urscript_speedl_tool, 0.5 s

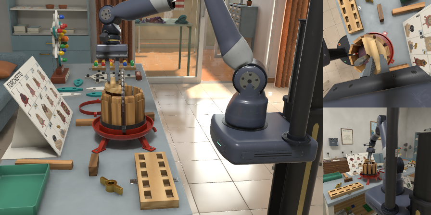R -169 347 1230, 5 96 -29, -99 1 -14, 17. Base. Camera 587, 1 35 94, 100 -2 0

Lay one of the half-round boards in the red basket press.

speedl(in_tool([-0.012, -0.007, 0.041, -0.02, 0.01, 0.01]), a=5)
rq_move(253)
set_base([0.000, 0.000, 0.000])
